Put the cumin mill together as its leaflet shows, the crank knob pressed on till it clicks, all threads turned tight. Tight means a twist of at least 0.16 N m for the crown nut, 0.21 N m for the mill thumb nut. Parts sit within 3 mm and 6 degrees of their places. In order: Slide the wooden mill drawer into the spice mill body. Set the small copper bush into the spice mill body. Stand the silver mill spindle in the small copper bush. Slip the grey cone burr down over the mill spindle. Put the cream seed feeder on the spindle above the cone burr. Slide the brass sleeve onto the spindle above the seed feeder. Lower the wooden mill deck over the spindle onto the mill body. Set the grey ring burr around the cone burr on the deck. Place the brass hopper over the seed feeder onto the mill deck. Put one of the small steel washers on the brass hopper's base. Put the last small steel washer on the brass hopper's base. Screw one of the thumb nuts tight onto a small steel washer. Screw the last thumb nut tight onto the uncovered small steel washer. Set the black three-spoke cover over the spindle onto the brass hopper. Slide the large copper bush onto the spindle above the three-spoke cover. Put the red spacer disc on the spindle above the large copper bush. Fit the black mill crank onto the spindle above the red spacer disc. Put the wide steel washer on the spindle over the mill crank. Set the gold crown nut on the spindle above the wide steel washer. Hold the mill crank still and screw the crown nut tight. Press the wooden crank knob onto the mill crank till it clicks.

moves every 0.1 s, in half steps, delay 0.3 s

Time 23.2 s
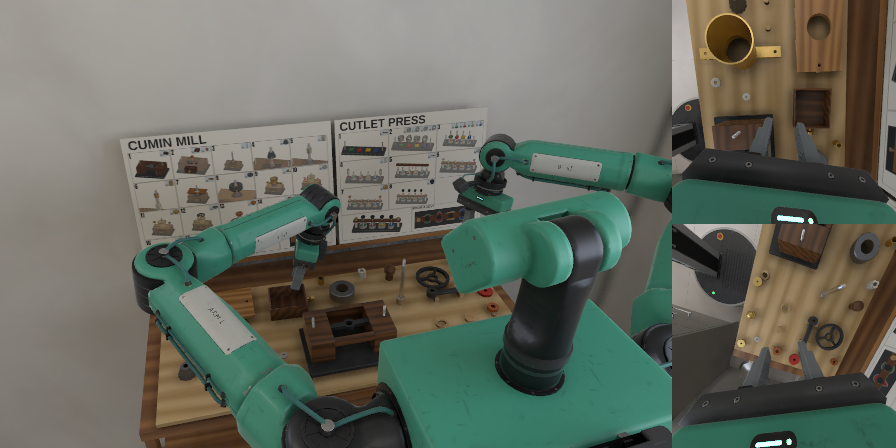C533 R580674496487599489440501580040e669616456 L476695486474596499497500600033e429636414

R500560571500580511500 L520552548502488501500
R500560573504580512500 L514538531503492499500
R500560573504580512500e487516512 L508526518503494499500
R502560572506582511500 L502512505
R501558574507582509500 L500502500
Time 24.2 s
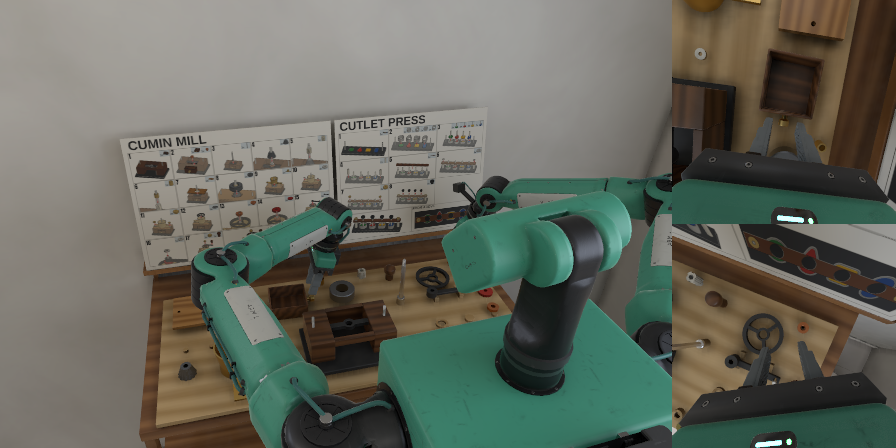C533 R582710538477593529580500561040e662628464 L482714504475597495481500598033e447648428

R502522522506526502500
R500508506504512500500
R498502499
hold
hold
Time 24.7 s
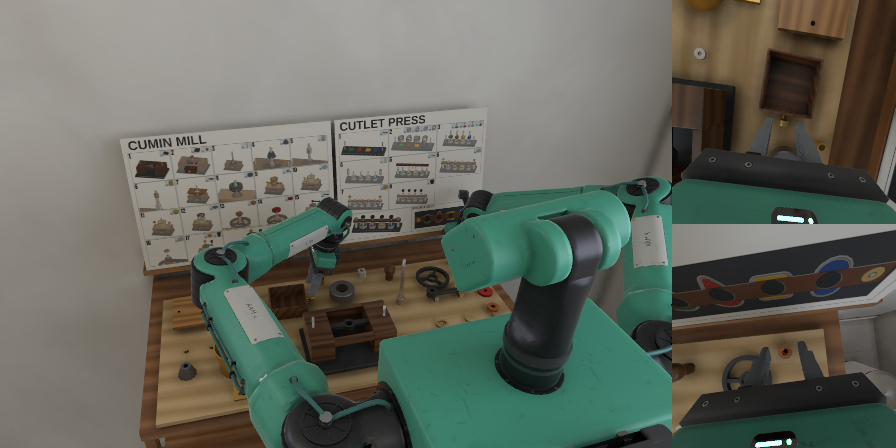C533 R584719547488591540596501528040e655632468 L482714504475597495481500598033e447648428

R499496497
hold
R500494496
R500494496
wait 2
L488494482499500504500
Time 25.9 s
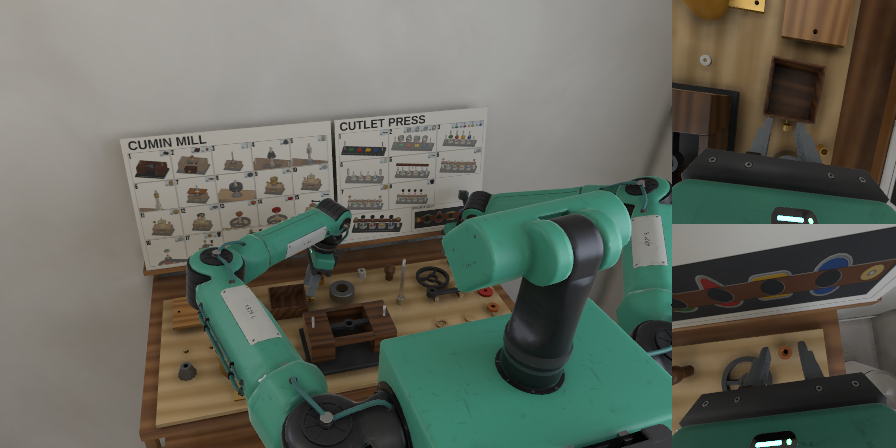C533 R583719547488591541596500527040e655632468 L479712499472596495481500598024e441646425

L492502488
L498500495
hold
hold
L501512496
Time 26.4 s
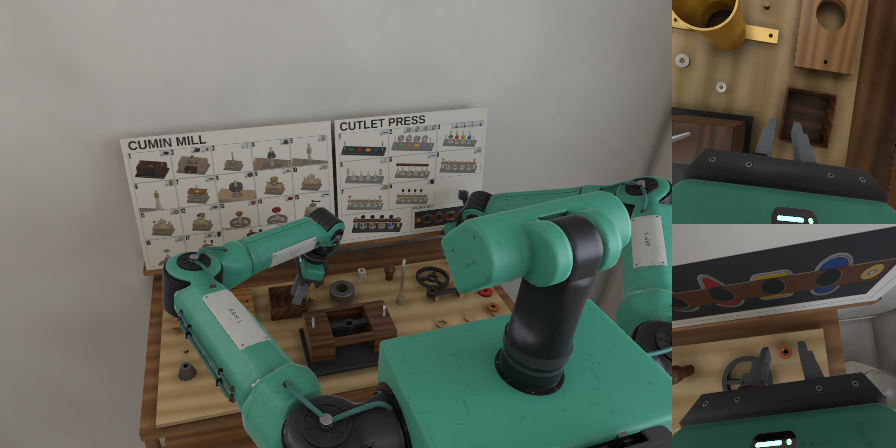C533 R583719547488591541596500527040e654632468 L473713492467594494482499598023e437645422

L503526497
L503536497497500501500
L501536496
L499528497
L499520497
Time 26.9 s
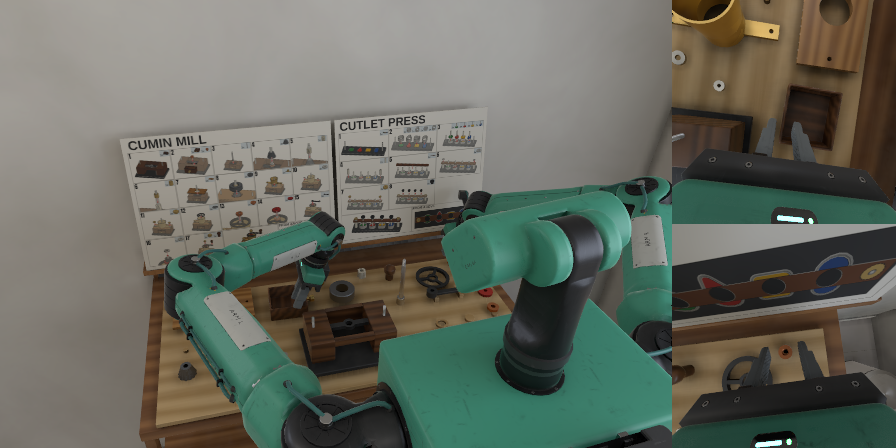C533 R583719547489591541596500527040e654632468 L474718492466594493482500598023e438648422

hold
hold
hold
L499498497501500498477
hold
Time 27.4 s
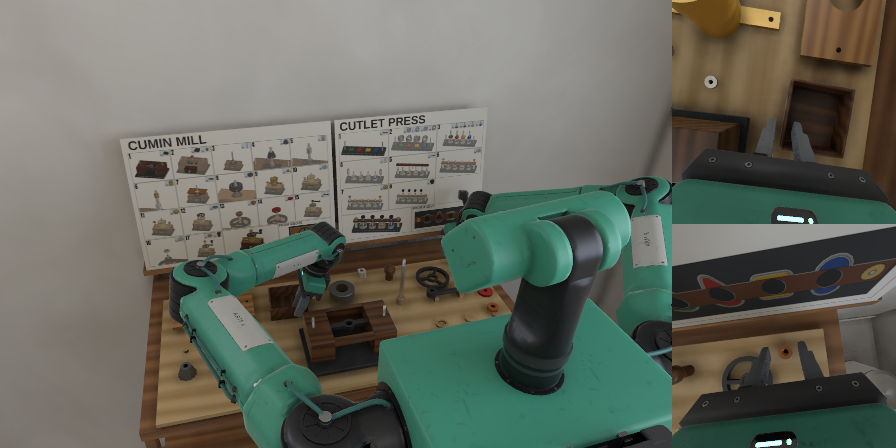C533 R583719547488591541596500528040e654632468 L474723492466594493482501598023e438650423

hold
hold
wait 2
L499480497
L499458497
L501430498
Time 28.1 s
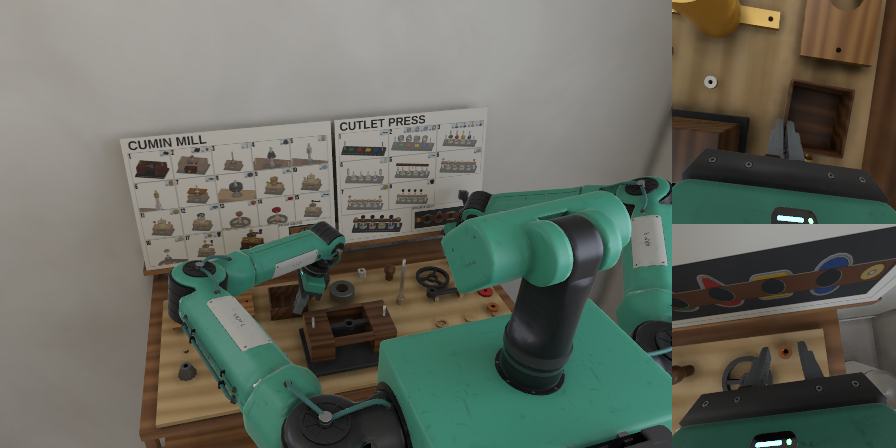C533 R583719547488591541596500527040e654632468 L474723492467594493482500598003e438650422

R500496496 L501410496
L503398493501504503500
L506398485499512502500
L516412465500526500500e482450480
L526434444500542500500e474456473
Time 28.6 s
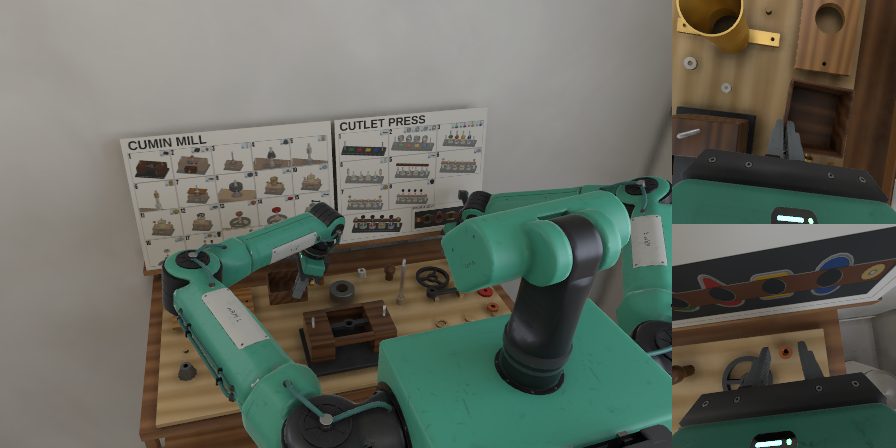C533 R583718547489591541596500527040e655632468 L474704491466594494483500599003e436641421

L531462431500550500500
L533484427498554499500
L535498428498554499500
L536502430498554499500
L536502428498554499500
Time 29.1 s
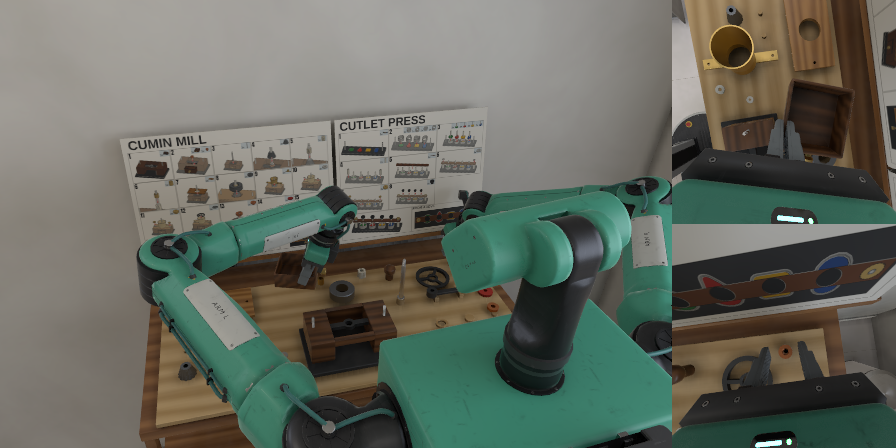C533 R583718547488590541596500528040e655632468 L480690479466594506515500599003e431632416

L535502426499554497500
L535502426501554498500
L536502428501552498500e483500478
L539504427498554499500e484498481
L539506427498554499500e484500481
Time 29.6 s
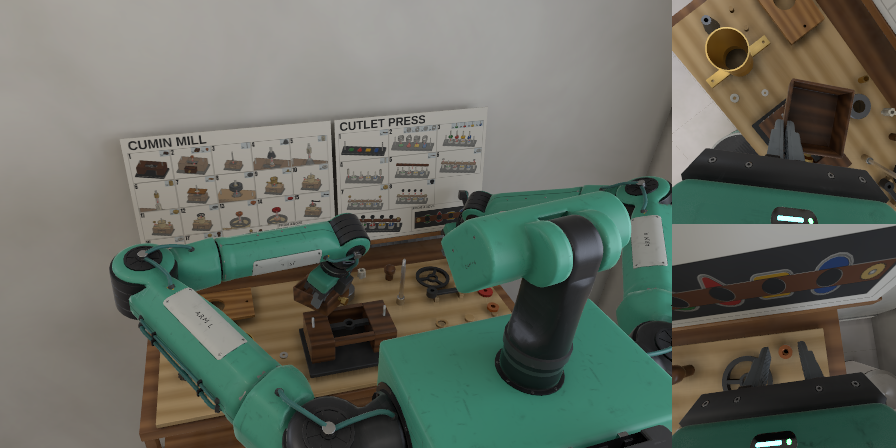C533 R583719547488591541596500528040e654632468 L489690460473594521561500579003e423632408

L538514425498554499500
L536526428498550499500
L531554441501542498500
L522580455501532498500
L512588475e498556506
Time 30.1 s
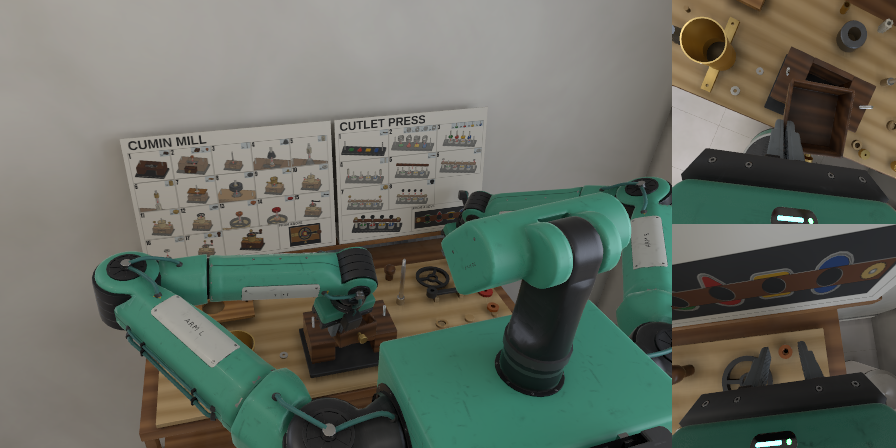C533 R583718547488591541596500528040e654632468 L500694439487594531593501537003e418633402

L504580489500506500500e503550508
L501560496e502538505
Re494506504 L501538498e500526500
L501516498
hold
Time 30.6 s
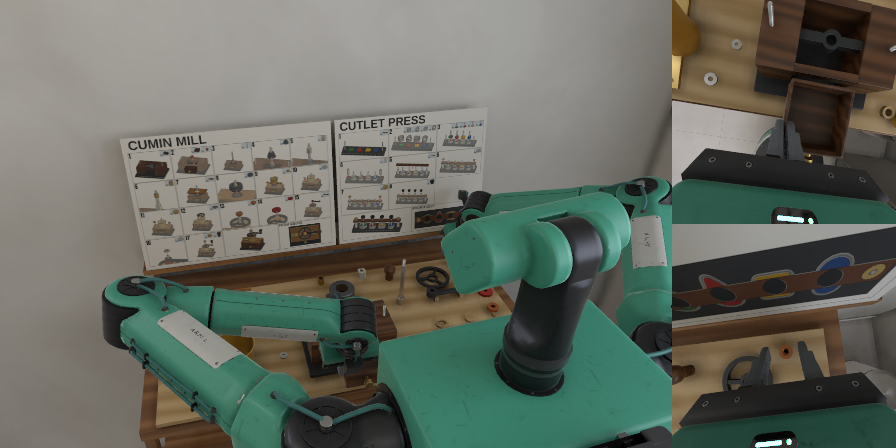C533 R583719547489591541596500527040e654632468 L503713434492594533598501522003e418644403

hold
L499498497
hold
L499500502
L500502506501498498500
L501504509
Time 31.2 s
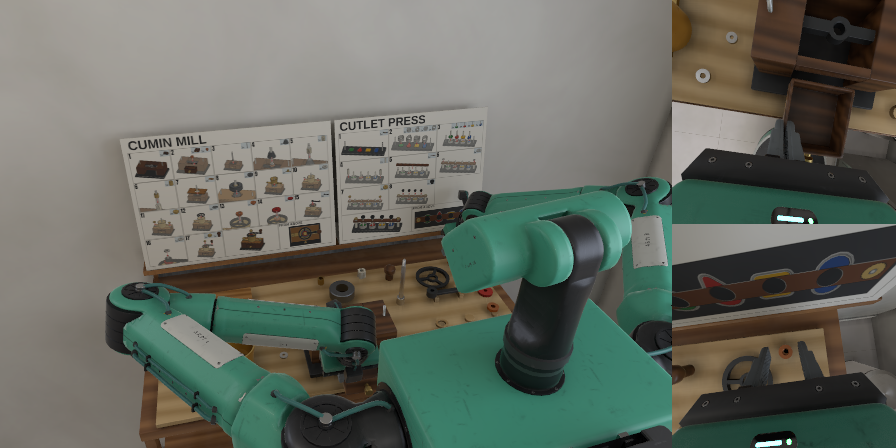C533 R583719547489591541596500528040e655632468 L503717434492594533597501522003e418648404

L501504509
L499504508
L499500508
L498498510
L498498510
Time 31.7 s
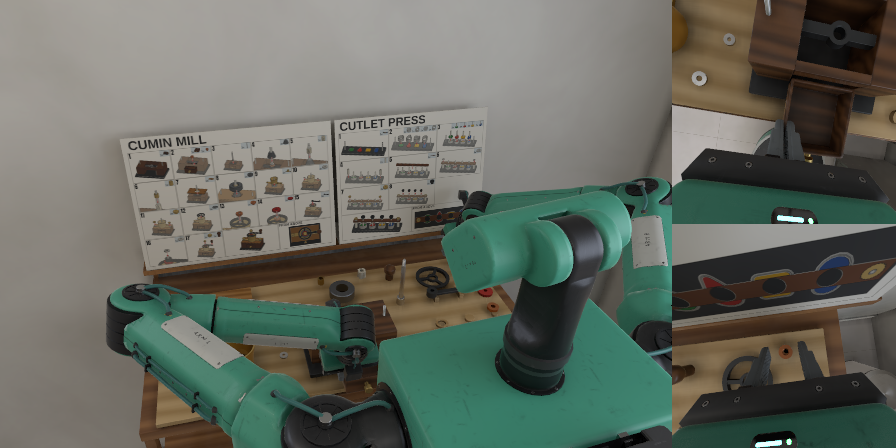C533 R583719547489591541596500527040e655632468 L503718436492594533597500523003e418648404

L501498498
hold
hold
hold
hold
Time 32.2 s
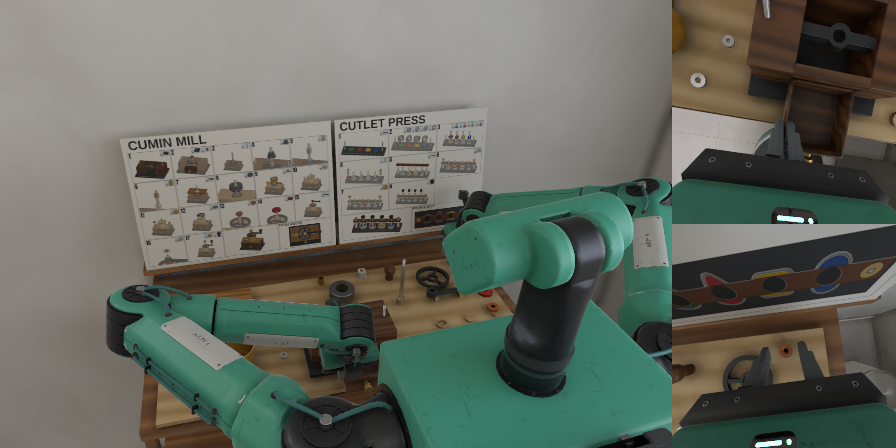C533 R583718547489590541596500527040e654632468 L503718437492594533597500523003e418649404

hold
hold
L500496496
L500494494
L500496494
L497500497
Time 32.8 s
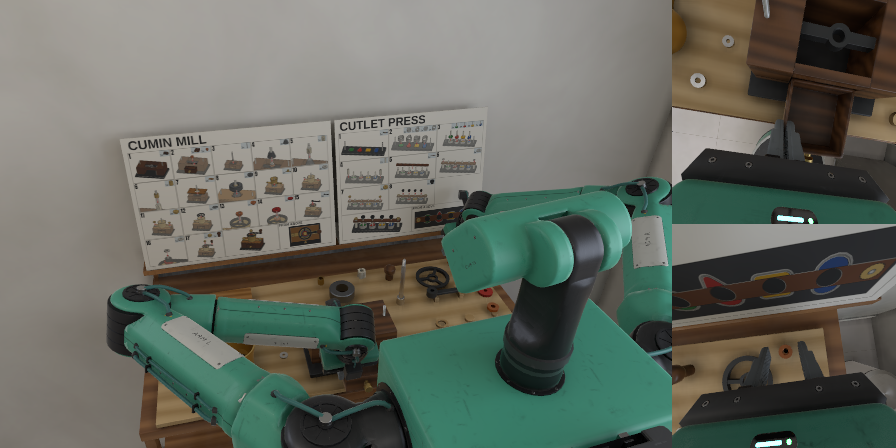C533 R583718547489591541596500527040e655632468 L503718437492594533597500523003e418649404

L496502500
L497500507
L496500509
L498498512
L501498498
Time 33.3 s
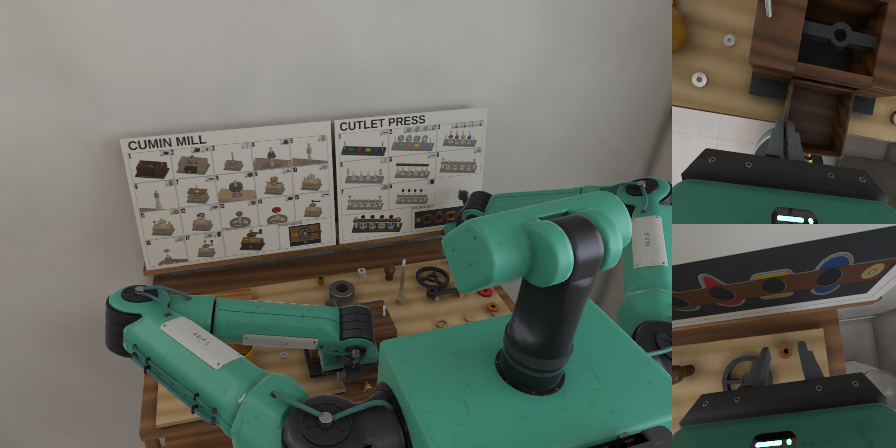C533 R583718547489591541596500527040e655632468 L503718436492594533597500523003e418649403

hold
hold
hold
hold
hold
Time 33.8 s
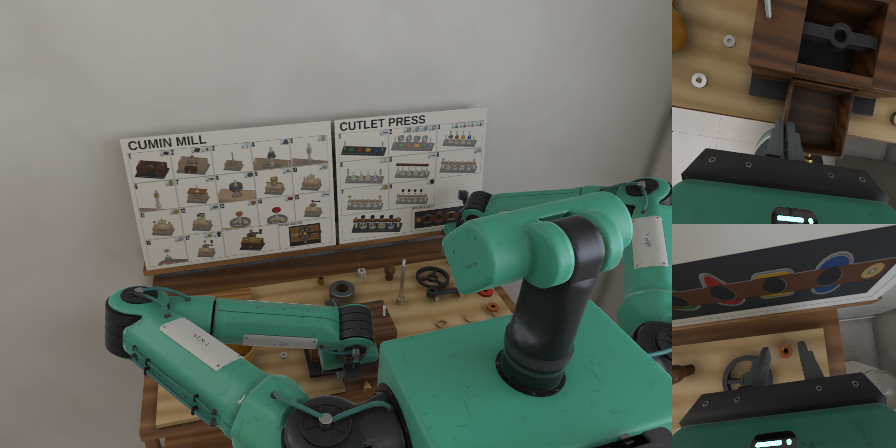C533 R583719547489591541596500527040e654632468 L503718437492594533597500523003e418649403

hold
L500496496
L502494494
L504498495
L507500498
L503502503
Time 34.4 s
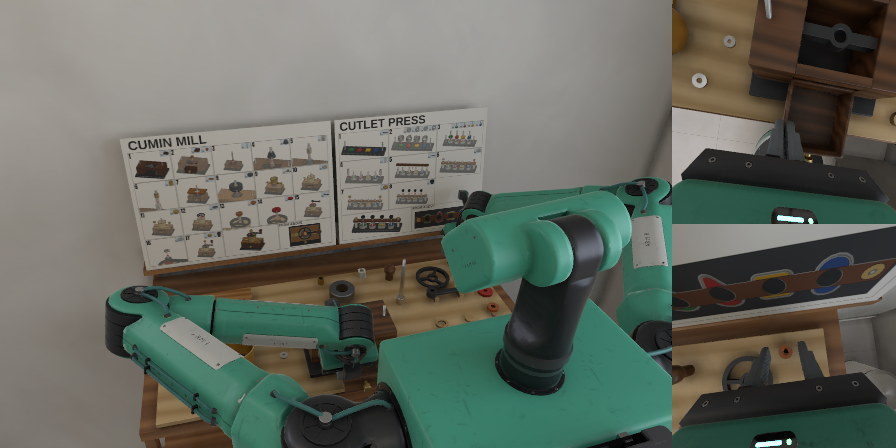C533 R583719547489591541596500527040e655632468 L503718436492594533597500523003e418649403

L499500508
L498498510
L499498508
L497498507
L496498509
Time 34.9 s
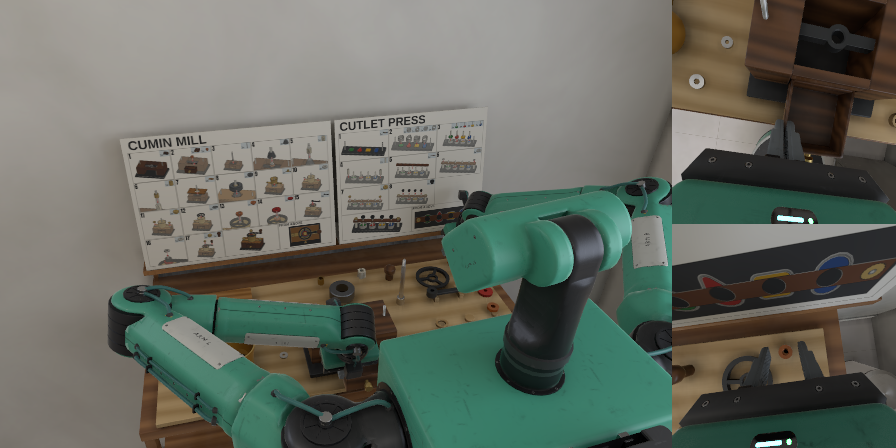C533 R583719547489591541596500527040e655632468 L504718438492594533597500523003e419650404

hold
hold
hold
L498498512
L492498525
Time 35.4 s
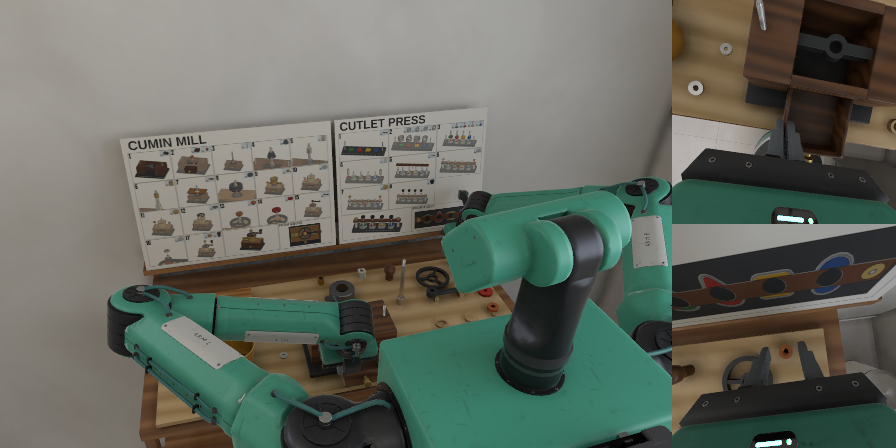C533 R583719547489591541596500527040e655632468 L503718440492594533597500523003e419649404

L491498533
L491498533e498494499
L493498529e501492503
L494500521e501494503
hold
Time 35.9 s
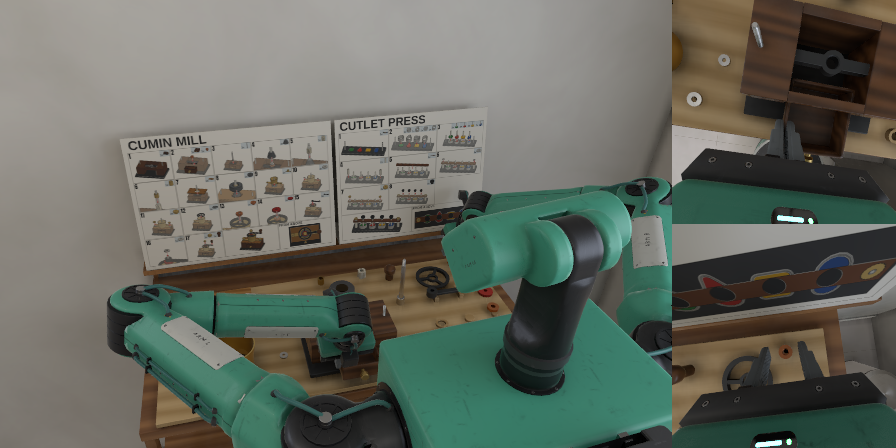C533 R583719547489591541596500527040e654632468 L501718447492594533597500523003e419649404

L499494502500500500517
hold
hold
hold
hold
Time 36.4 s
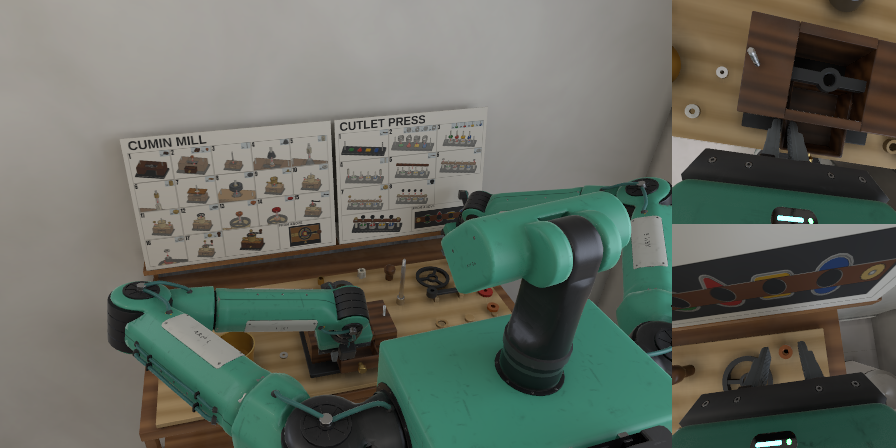C533 R583718547488590541596500527040e655632468 L501718450492594533597500523020e419648404

hold
L499496497
L501480492
L505464482
L515462473
L526470465500500500480
L538484457
L546496454e531504536
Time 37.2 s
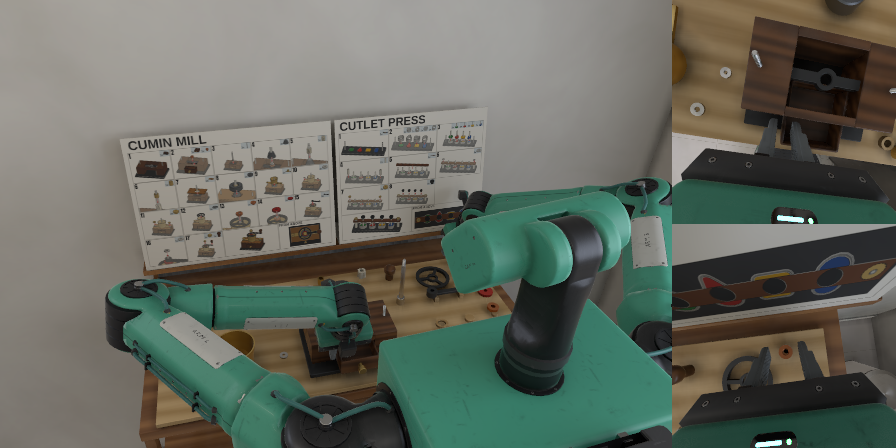C533 R583719547489591541596500527040e655632468 L501715448492594533597500523020e418646404

L549504452e535508542
L545508455e539508539
L529522469
L515536484
L504540495
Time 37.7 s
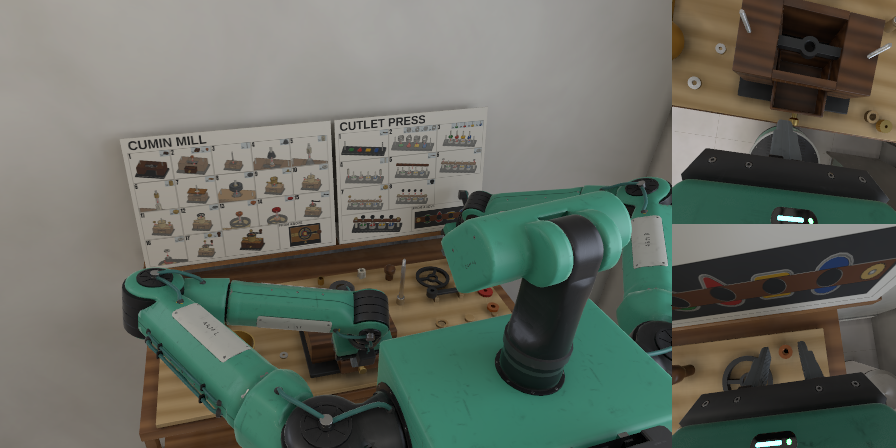C533 R583718547489591541596500527040e655632468 L512712436492594533597500523000e427646413

L501532498
L499518497
hold
hold
hold
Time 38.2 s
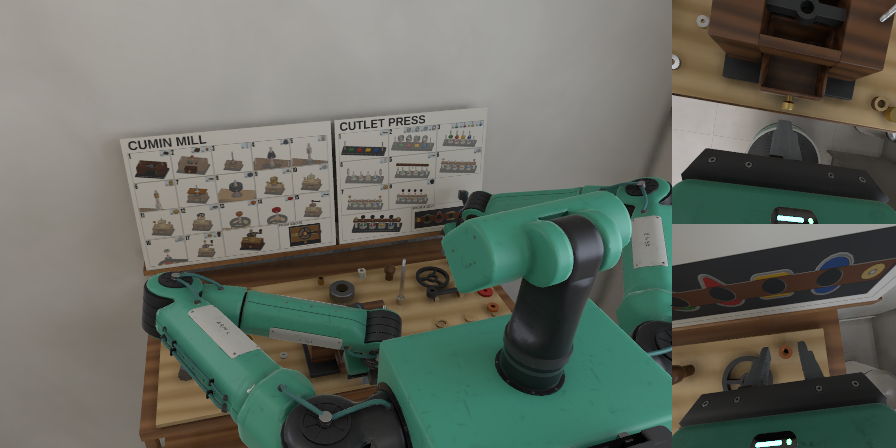C533 R583719547489591541596500528040e655632468 L515720434492594533597500523000e429651415

hold
hold
L498498499
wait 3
L496500511
L492500525
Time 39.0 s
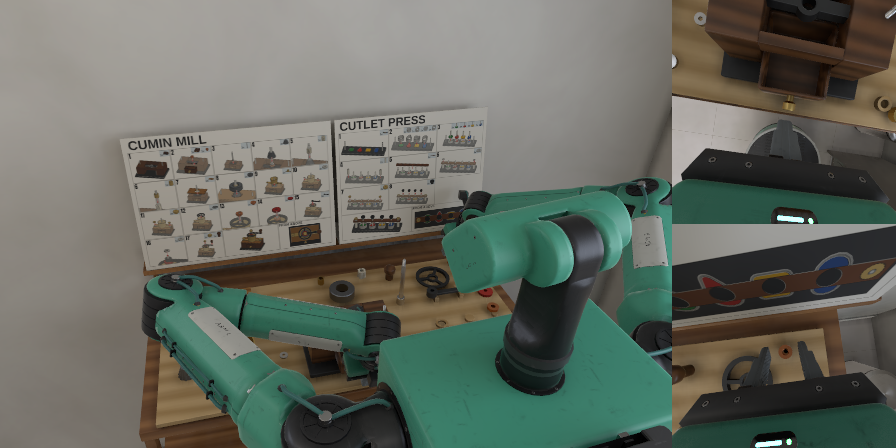C533 R583719547488591541596500527040e655632468 L515720434492594533597500523000e429652415

L490498532
L491498533
L491498533e497492497
L492500531e496488499
L492500527
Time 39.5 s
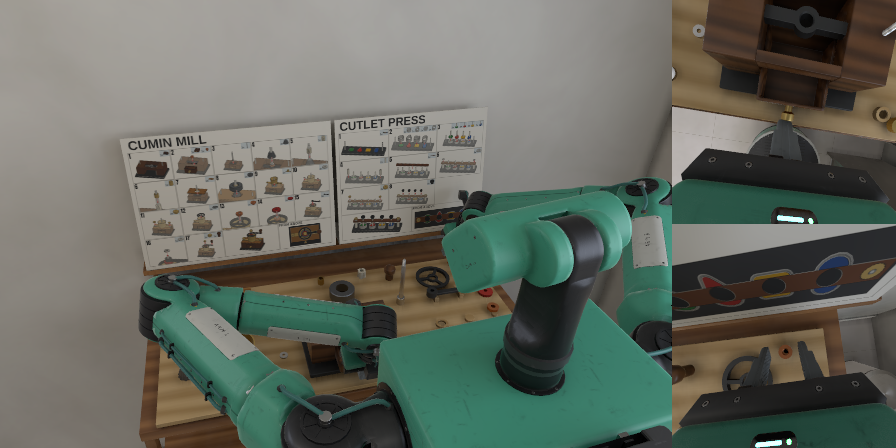C533 R583719547488591541596500527040e655632468 L513720439492594533597500523000e428652414

L495498519
L496496516
L496498511
L498500506
hold
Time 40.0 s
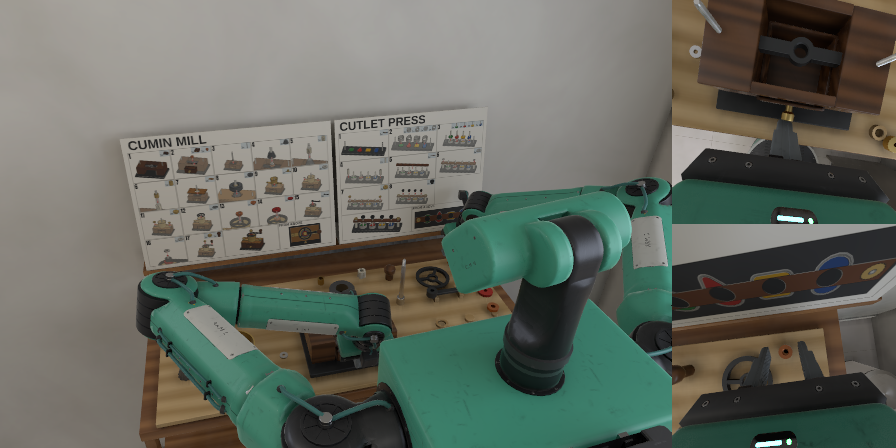C533 R583719547488591541596500528040e655632468 L512720447492594533597500523000e427650414

hold
hold
L502498490
R499500497 L503498482
R499514497 L501498486
R499530497 L500498494500500500517
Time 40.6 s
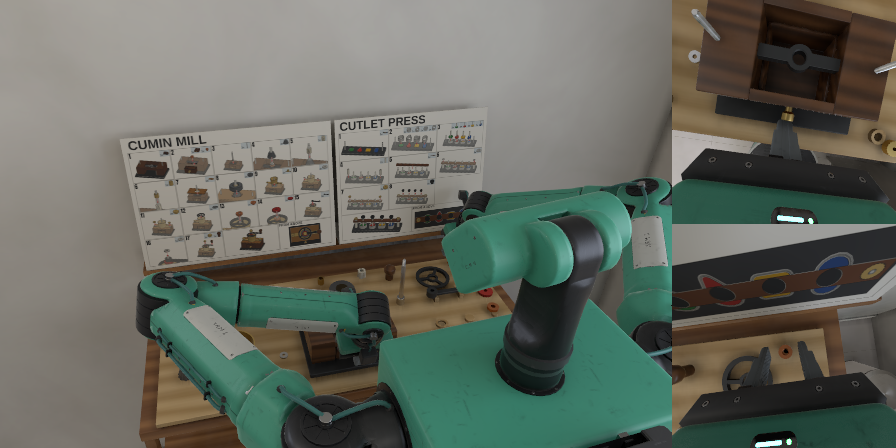C533 R583719547488591541596500527040e655632468 L511720448492594533597500523000e427650413

R501532498
R501526498
R500512496500500500500
R500502496500500500460 L500496496
L502480490
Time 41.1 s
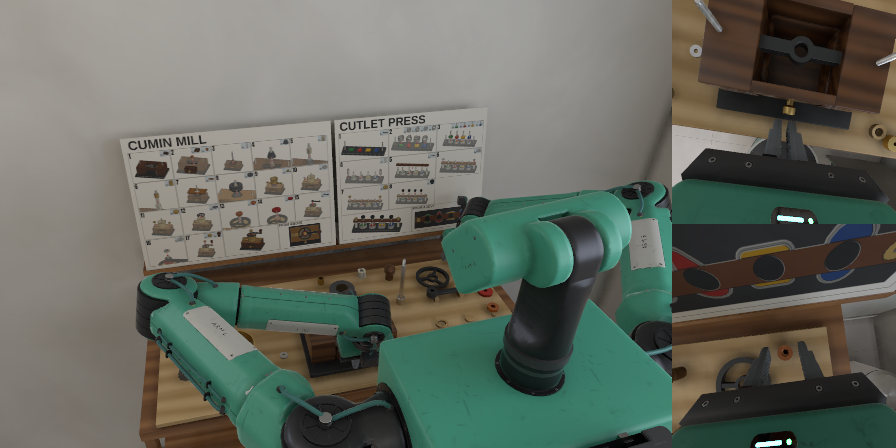C533 R583724547489591541596500527040e654635469 L512720446492594533597500523017e427650413

L502460484
L501440486498506499500
L495428490496512499500e481450482
L462438494492522499500
L423456498490530498535
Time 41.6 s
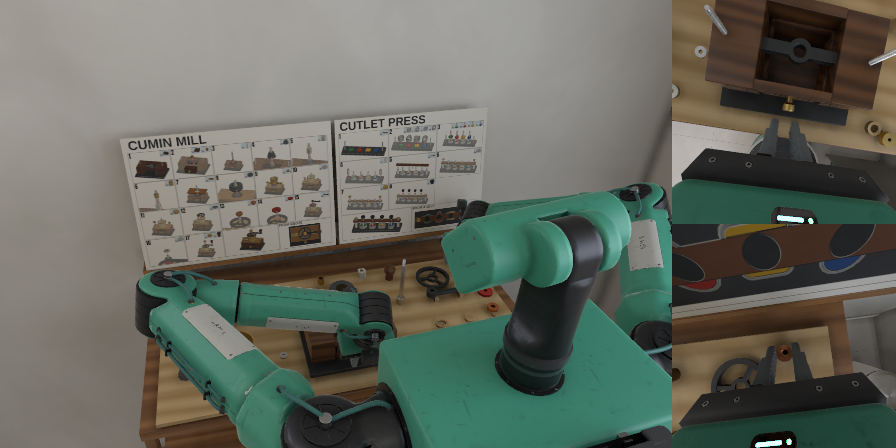C533 R583726547489591541596500527022e654636469 L512715444493594533597500523017e426646413

L397480499490532498500
L391494498490530498500
R499498497 L390502500489528500500
L392504501491528501500
L390504500491528501500e463502406
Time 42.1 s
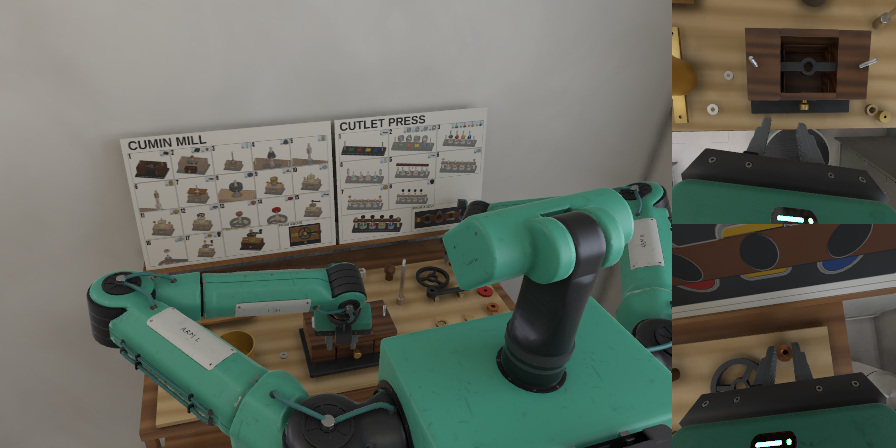C533 R583726547489591541596500527022e653635469 L496703444501596527600499499052e409639390

L391504498491528501500e474500419
L390502500490530503500
L390502500490530503500
L391504498490528503500
L391502498492528505500
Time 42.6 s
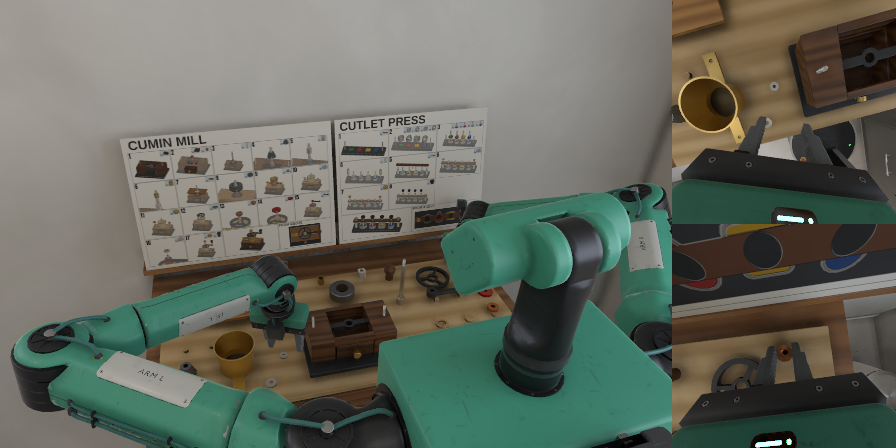C533 R583725547489591541596500527022e654636469 L470704444506598519597499477052e401640370

L390504500492528505500
L390504500492528505500e497496480
L390506500493530506500
L395512500493530506500
L416532500493530506500
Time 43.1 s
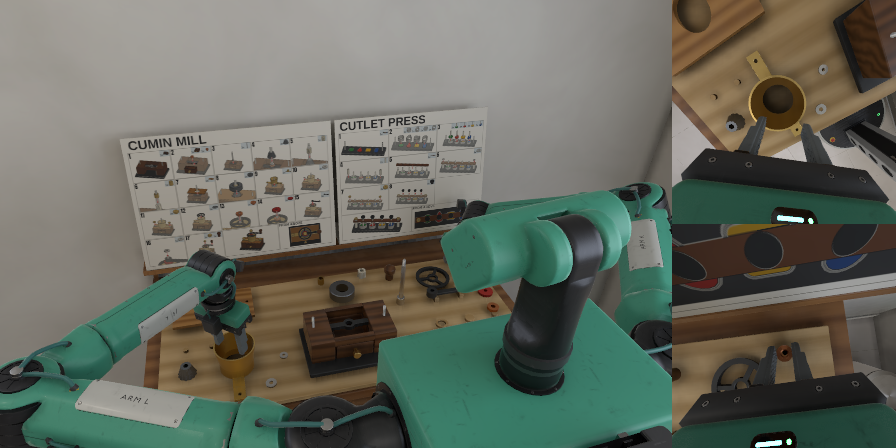C533 R583726547489591541596500527022e653636469 L437706445506600508587499450052e398642355

L442548499493528506500
L472548500495520507500
L493536497498510506500
L503518499
hold
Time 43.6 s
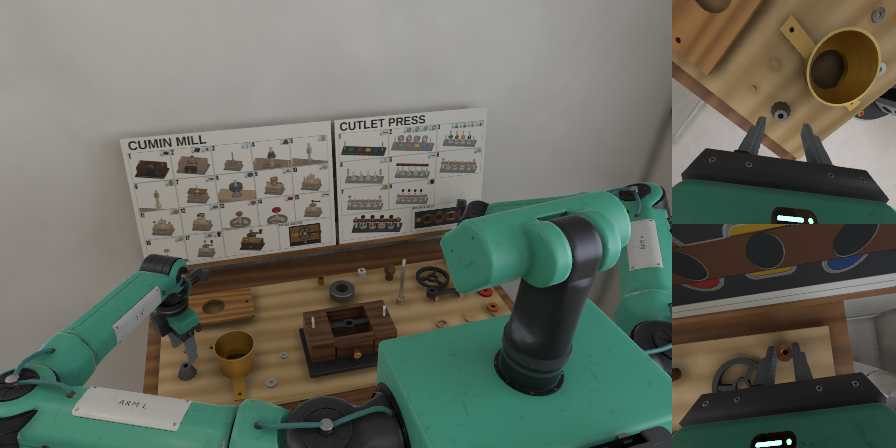C533 R583726547489591541596500527022e653636469 L414714445502600500571499429052e398644355

L503498499500500500500
hold
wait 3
R503500499 L505496498
hold
hold
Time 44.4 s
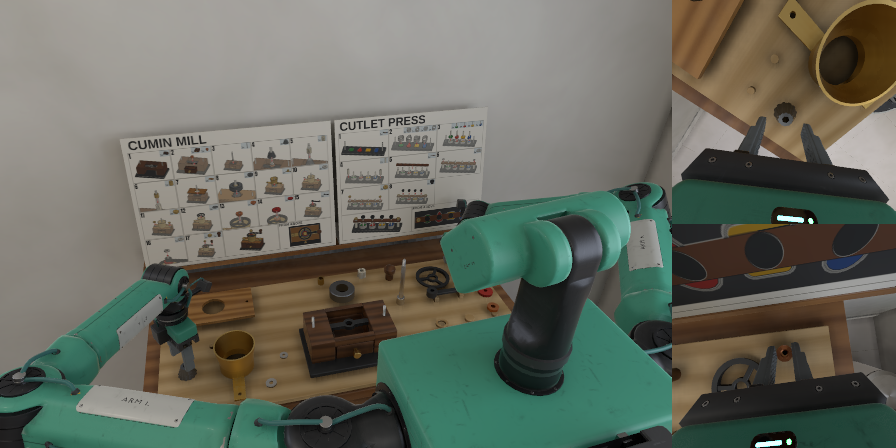C533 R583726547489591541596500527022e653636469 L414718446501600500569499427052e398645356

hold
R503482499
R503460499
R503432499
R503412499e508460490
R501396496e506454490
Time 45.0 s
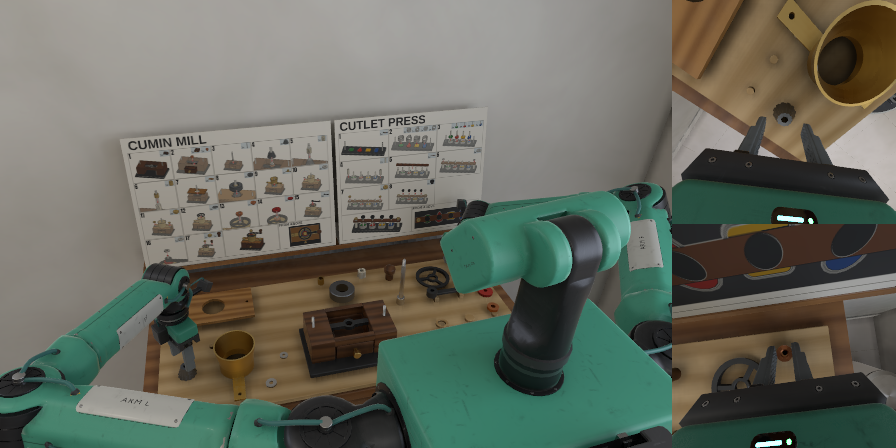C533 R583725547489591541596500527022e654636469 L415718446501600500569499427052e398645356

R497390492e504454489
R486392482e500454489
R472402468
R451428449
R434454432
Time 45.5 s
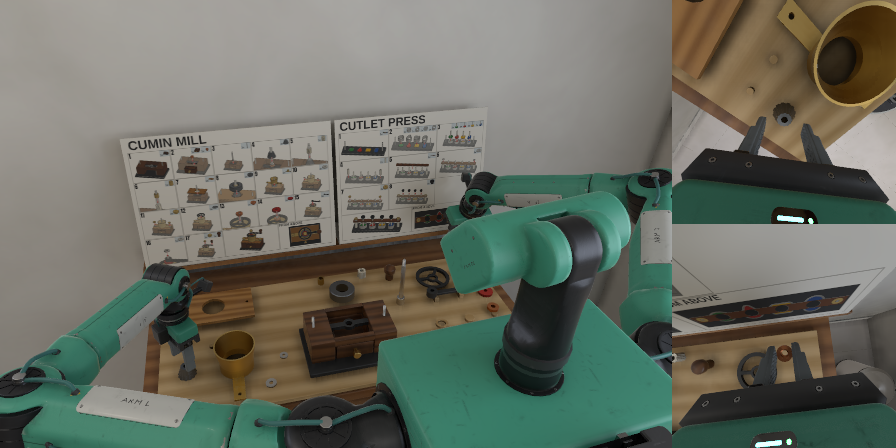C533 R583699546488590541596500527022e657622464 L415718445501600500569499427052e398645356

R425478422
R424490419e460476508
R424496419e453476510
R425496417e449478510
R425496417e443480510
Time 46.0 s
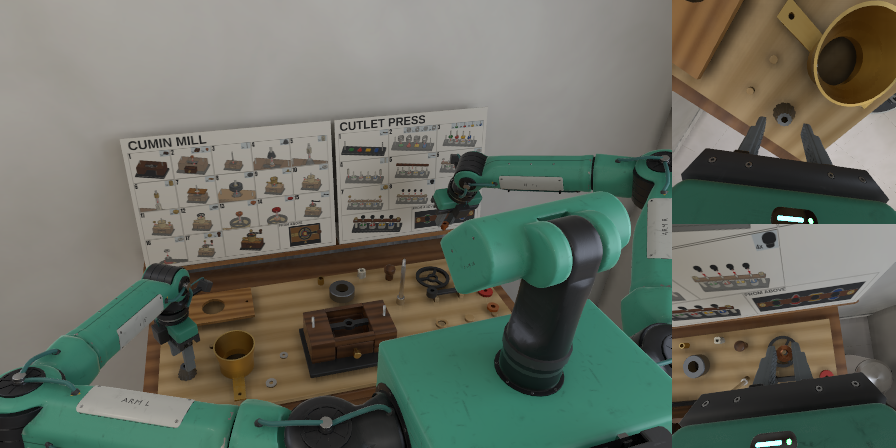C533 R567685531489590541596500527022e652614464 L415718445501600500569499427052e398645356

R424496419
R424496419
R425496417
R425496417e425482505
R426496420e420480501
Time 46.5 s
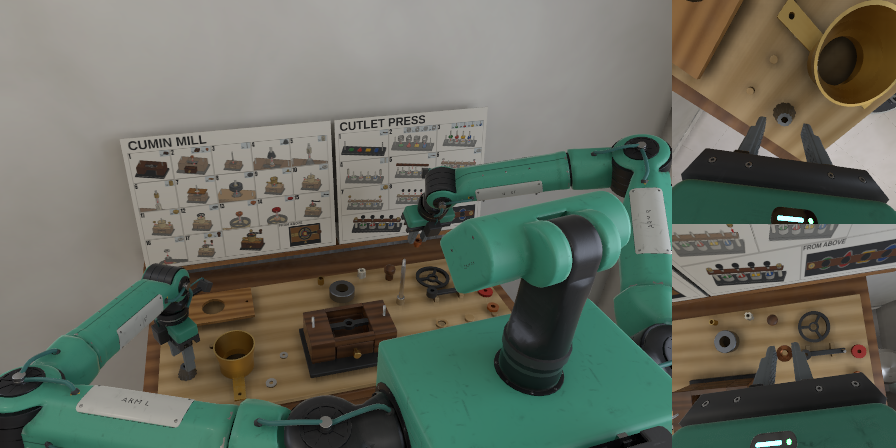C533 R548685512489590541596500527022e641608466 L415718445501600500569499427052e398645356

R424496419
R426496420 L503498499
R427500418
R428508420e409496490
R434530427e409508492
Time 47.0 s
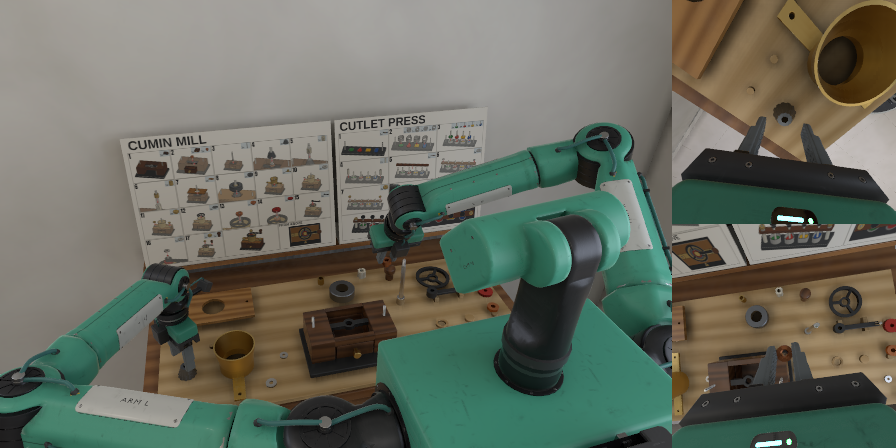C533 R525684489489590541596500527022e617603467 L415718445501600500569499427052e398645356

R446554440e419524499
R471574465e441540507
R492580488e463546511
R503564499e480542512
R504540500e486530508
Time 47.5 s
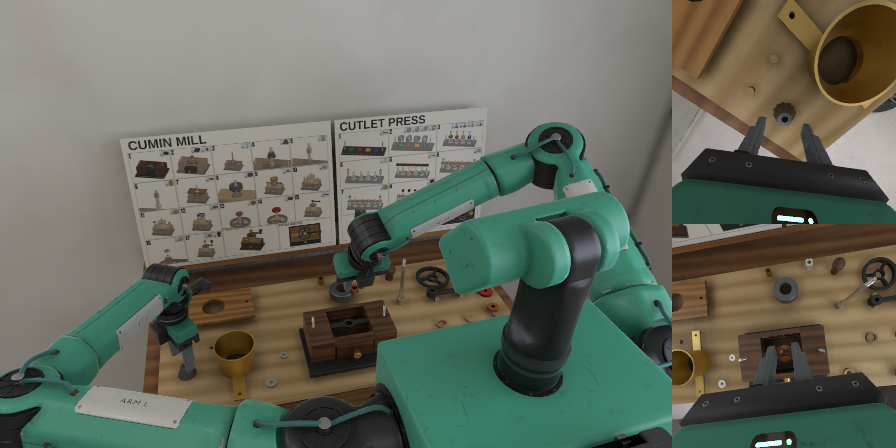C533 R508690472489590541596499527022e599604465 L414718445501600500569499427052e398645356

R503518497e492514503
R501504496500500500500
hold
hold
hold
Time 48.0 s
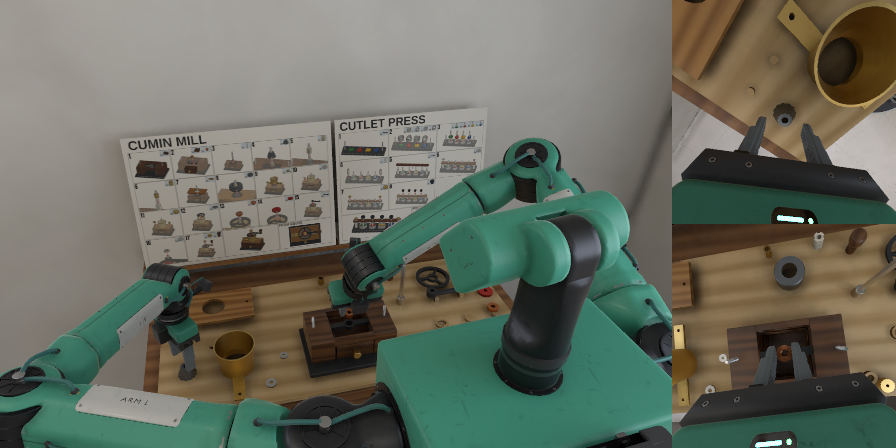C533 R507705470489590541596500527022e593612467 L415718446501600500569499427052e398644356

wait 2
R505498498
R505500498
R505504498
R503508497
R503510499
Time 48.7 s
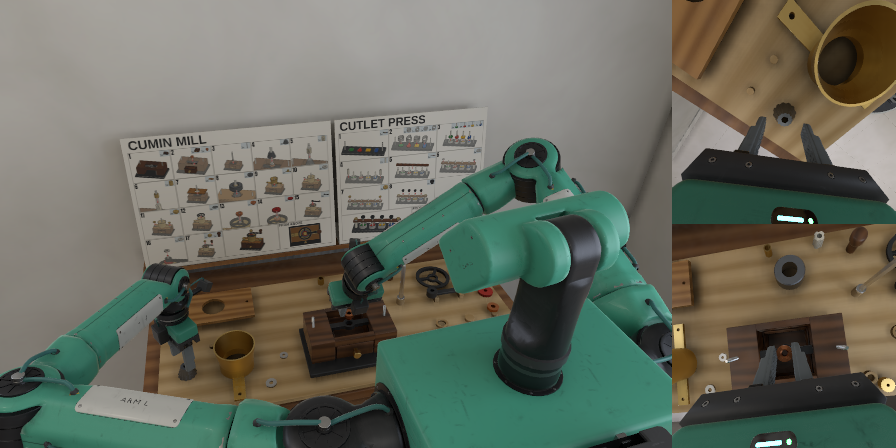C533 R507705470489591541596500527022e594612467 L415718445501600500569499427052e398645356

R503510499
R503510499
R503510497
R503510499
R503510499
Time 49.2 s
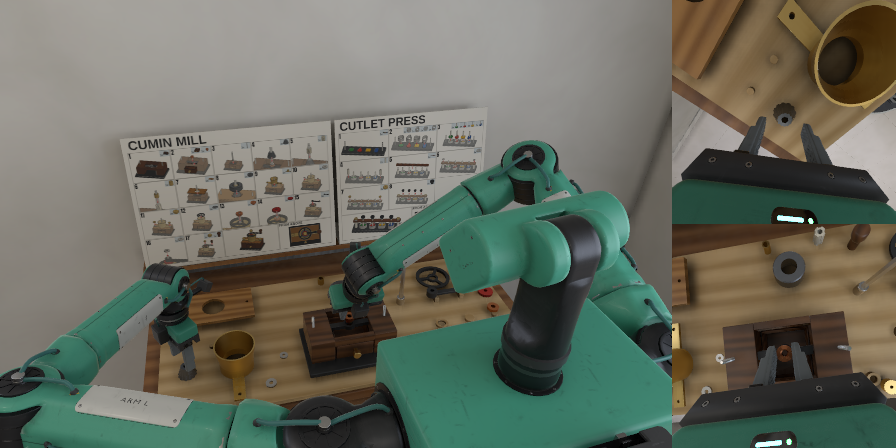C533 R507708470489591541596500527022e593613468 L415718446501600500569499427052e398645356

R503510499
R503508499
hold
hold
R503498499
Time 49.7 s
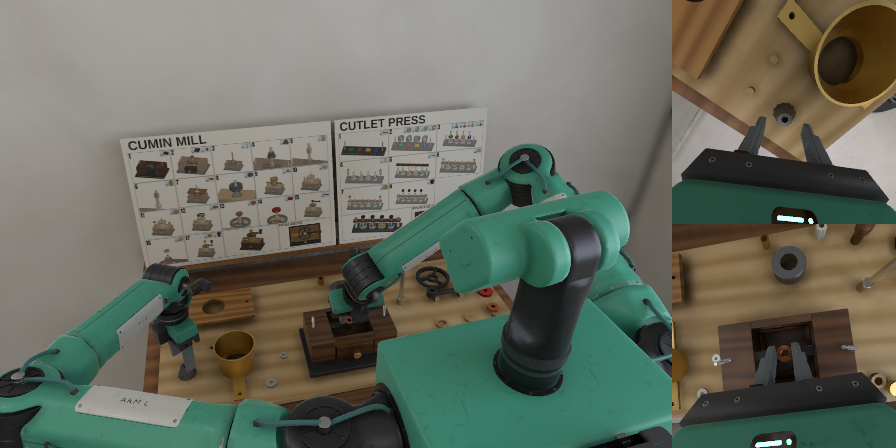C533 R507710470489591541596500527022e592615468 L415718445501600500569499427052e398644356

hold
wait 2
R503498499502500501513
hold
R503498499500500500500
hold
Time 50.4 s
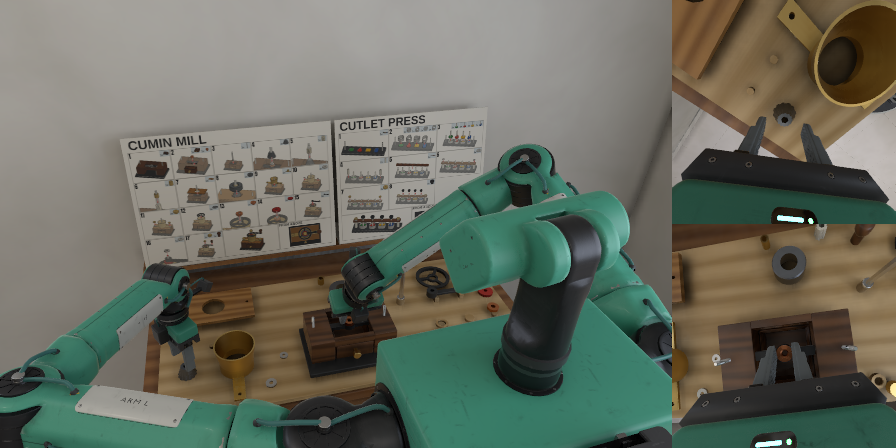C533 R507710470489590541596500527024e592615468 L415718445501600500569499427052e398645356

hold
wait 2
R505484493
R507468488
R520452504496500499500
R537442527490500498497
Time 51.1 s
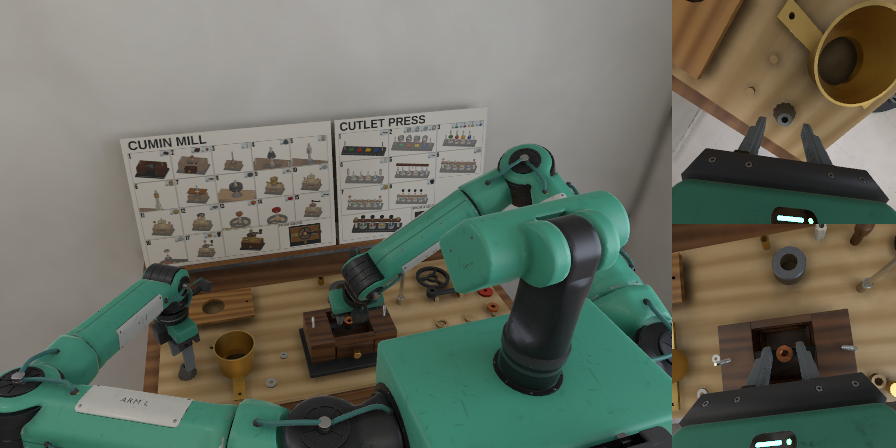C533 R507710470489591541596500527035e593615468 L415718446501600500569499427052e398645356

R554446553488500498500
R565460570488500498500
R569468576489500496500e581498508
R571470577489500496500e576500504
R570470574489500496500e572506502
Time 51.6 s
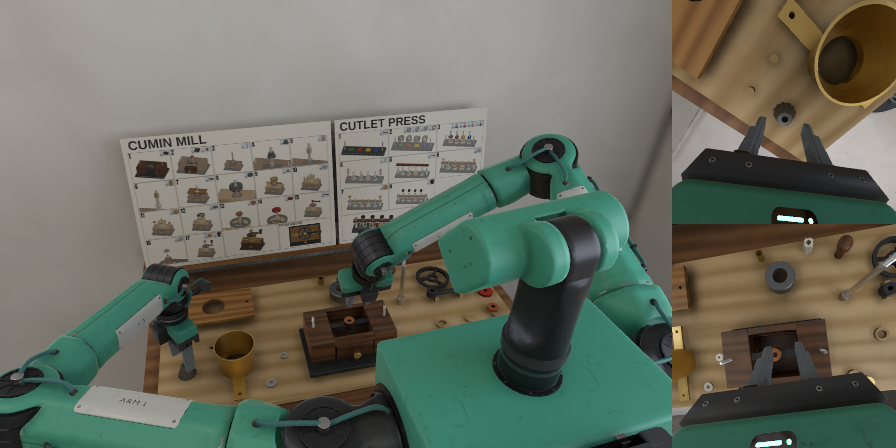C533 R516698477490593535596500527032e609610469 L415718445501600500569499427052e398645356

R570470574488500498500e566508500
R567470571488500498500e556510500
R561474564491500496500
R546486546493500497500
R528496528
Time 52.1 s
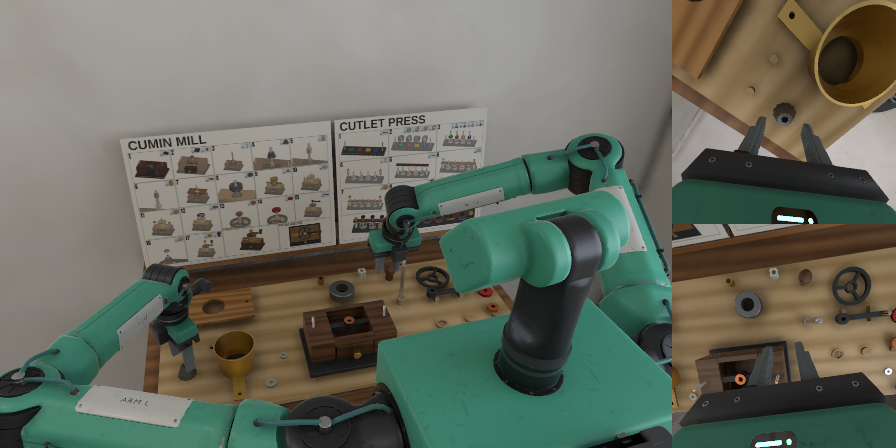C533 R534690497493597524596500528032e628611469 L415718445501600500569499427052e398644356

R515500512
hold
hold
hold
R501516496500504500500
